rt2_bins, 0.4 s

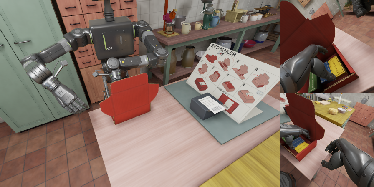R 532 -260 961, -15 38 -91, 92 40 1, 37, tips 15 22 124, 21 74 125, 4 75 125, -12 72 122, -28 73 109. L 516 -83 888, 16 -2 -99, -99 -6 -16, 89, tips 15 5 124, 24 -99 125, 6 -98 125, -10 -41 66, -21 -39 60. Base. Camera 1115 -134 1430, -75 22 -62, 31 95 -4

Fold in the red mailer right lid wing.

0 199 169 125 181 153 116 202 128 132 127 128 125 127 128 126 128 128 128 128 128 128 128 129 180 149 130 41 88 20 128 128 128 128 128 128 128 128 128 128 128 128 128 128 128 128 128 128
